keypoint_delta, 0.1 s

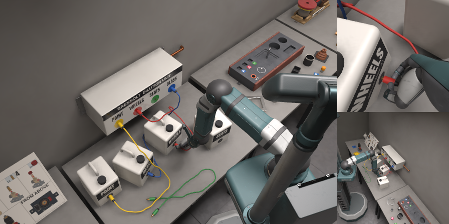R 52 1426 864, -75 66 -7, 50 63 59, 3, tips 19 34 107, 18 59 109, 7 44 63. Base. Camera 1469, 0 79 61, 100 0 0

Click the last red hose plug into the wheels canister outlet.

R510499491503503503499498497t501519488i504480487m500500500 B500500500
